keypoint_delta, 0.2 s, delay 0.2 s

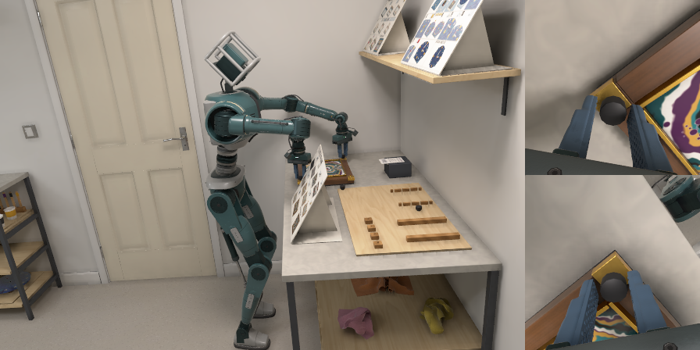R 118 710 1961, 0 100 0, -86 0 51, 31. L 383 707 2244, 0 100 0, -82 0 -57, 31. Base. Camera 770, -3 33 94, 99 11 0

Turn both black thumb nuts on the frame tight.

R500499501477501499523501500 L500500500511500521491500478 B500500500
